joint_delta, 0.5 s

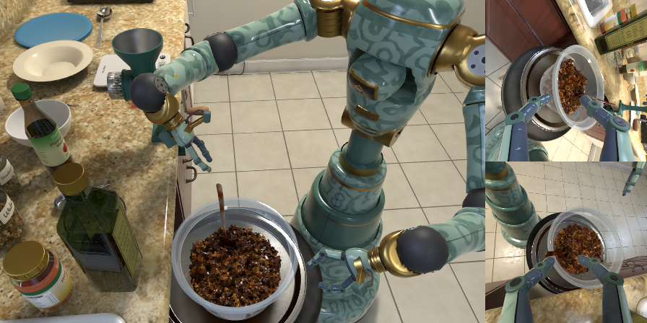R joints 72 36 -52 66 -78 100 162, 465 -152 1044, -18 58 -79, 72 63 30, 24, tips 0 -18 97, 0 17 97. L joints 37 33 -21 93 -110 70 -64, 494 129 990, 45 -63 -63, -10 -74 67, 30, tips 0 20 96, 0 -20 97. Torso joints 430. Camera 793 210 1573, -52 -43 -73, -65 76 1

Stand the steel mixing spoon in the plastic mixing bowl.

done
